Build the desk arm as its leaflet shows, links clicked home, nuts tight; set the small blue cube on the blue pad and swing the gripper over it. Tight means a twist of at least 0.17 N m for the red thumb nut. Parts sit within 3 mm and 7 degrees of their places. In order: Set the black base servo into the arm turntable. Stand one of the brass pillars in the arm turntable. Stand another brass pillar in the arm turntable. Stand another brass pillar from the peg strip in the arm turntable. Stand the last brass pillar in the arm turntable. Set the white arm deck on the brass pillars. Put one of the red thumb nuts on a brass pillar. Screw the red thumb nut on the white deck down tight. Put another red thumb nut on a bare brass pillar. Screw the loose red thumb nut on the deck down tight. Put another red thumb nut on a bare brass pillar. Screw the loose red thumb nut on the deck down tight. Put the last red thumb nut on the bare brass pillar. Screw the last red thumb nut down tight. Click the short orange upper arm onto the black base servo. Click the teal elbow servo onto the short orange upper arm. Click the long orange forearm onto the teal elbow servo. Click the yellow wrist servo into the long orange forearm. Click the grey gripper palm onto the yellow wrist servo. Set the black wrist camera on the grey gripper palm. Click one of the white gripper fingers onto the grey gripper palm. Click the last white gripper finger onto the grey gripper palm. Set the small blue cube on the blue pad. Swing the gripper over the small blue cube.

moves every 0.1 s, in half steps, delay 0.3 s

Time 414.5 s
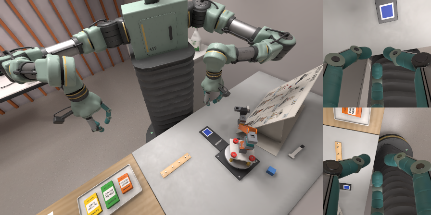C546 R419600338500600500482500598026t500479647i518511647m482511647e356547378 L535629376501600501434501425022t500519646i516491646m483490647e600578390

B492502440
B494502449
B495501460
B497501472
B498501484
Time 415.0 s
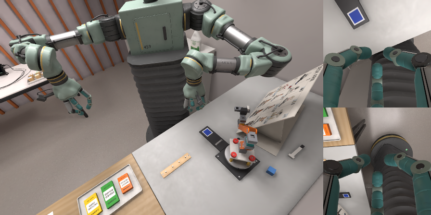C546 R393600362500600500506500600026t500479647i518511647m482511647e343547414 L515628370501600500417501444022t500519646i516491646m483490647e583578369

B499501490
B500501483
B500503466
B500505449
B500507438
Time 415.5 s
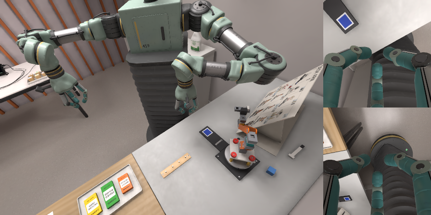C546 R387600370500600500514500599026t500479647i518511647m482511647e341547425 L509629369501600500413501450022t500519646i516491646m483490647e577578363

B501507433
B500506435
B500505443
B500505456
B500503473
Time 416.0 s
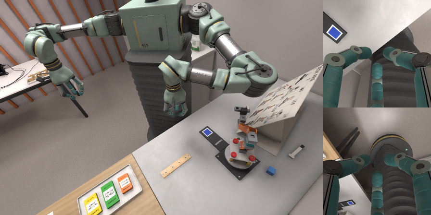C546 R374600390500600500534500594026t500479647i518511647m482511647e340547455 L494628365501600500405501468022t500519646i516491646m483490647e558578344

hold
hold
hold
hold
L509500480500484500500t500503500i504498500m497498500
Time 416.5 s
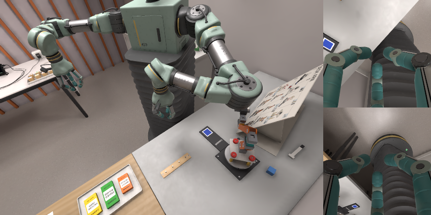C546 R369600402500600500544500590026t500479647i518511647m482511647e342547467 L485629364501600500402501479022t500519646i516491646m483490647e549578338

L517504455500468500500t500504500i505497500m496498500
L528510418500444500500t500504500
L536514392498426500500m498499500
L542518369498410500500
L547520358498400500500
